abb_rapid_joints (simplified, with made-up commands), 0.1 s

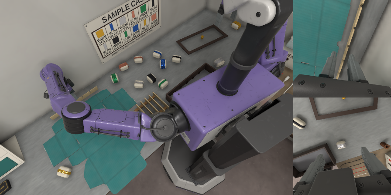R joints 170 -19 -31 111 47 -84 -13, 410 -355 270, 0 0 -100, 0 -100 0, 94. L joints 119 60 42 62 -38 -94 -52, 546 549 84, -1 -1 -100, 96 28 -1, 30. Torso joints 655. Base. Camera -112 344 846, 48 -17 -86, -48 -87 -10
T_ROB_R: MoveAbsJ [169.7,-19.1,-31.3,111.2,47.3,-84.4,-13.1], v10, fine, tool0;
T_ROB_R: g_MoveTo 94.0;
T_ROB_L: MoveAbsJ [119.5,59.7,41.7,62.0,-37.8,-93.9,-52.1], v10, fine, tool0;
T_ROB_L: g_MoveTo 30.1;
Set_torso [654.7];
Set_base [0.0,0.0,0.0];

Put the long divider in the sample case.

T_ROB_R: MoveAbsJ [169.7,-19.0,-31.4,111.2,47.2,-84.4,-13.2], v10, fine, tool0;
T_ROB_L: MoveAbsJ [114.4,58.8,42.8,57.7,-38.2,-90.3,-61.2], v300, fine, tool0;
Set_base [0.2,0.0,0.0];
